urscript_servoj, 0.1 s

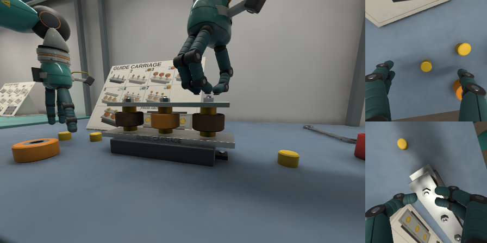R joints 132 37 -74 98 -72 94 120, 424 44 115, 0 -1 -100, -87 49 -1, 30, tips 0 -24 129, 12 23 131, -12 23 131. L joints 108 110 -79 114 -78 84 -81, 429 430 48, 2 3 -100, -35 -94 -4, 126, tips 0 74 146, 12 -73 147, -12 -73 147. Torso joints 368. Base. Camera 182 25 100, 95 27 -14, 27 -96 0
servoj([2.3076, 0.6536, -1.2938, 1.7070, -1.2584, 1.6350, 2.0917]) # right
rq_move(194) # right
set_thumb([0.000, -0.024, 0.129]) # right
set_index([0.012, 0.023, 0.131]) # right
set_middle([-0.012, 0.023, 0.131]) # right
servoj([1.8843, 1.9181, -1.3774, 1.9949, -1.3583, 1.4669, -1.4111]) # left
rq_move(0) # left
set_thumb([0.000, 0.074, 0.146]) # left
set_index([0.012, -0.073, 0.147]) # left
set_middle([-0.012, -0.073, 0.147]) # left
set_torso([0.368])
set_base([0.000, 0.000, 0.0000])

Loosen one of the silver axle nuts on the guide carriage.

set_thumb([0.000, -0.025, 0.129]) # right
servoj([1.9024, 1.9185, -1.3521, 1.9977, -1.3356, 1.4970, -1.4526]) # left
rq_move(38) # left
set_thumb([0.000, 0.063, 0.146]) # left
set_index([0.012, -0.062, 0.147]) # left
set_middle([-0.012, -0.061, 0.147]) # left
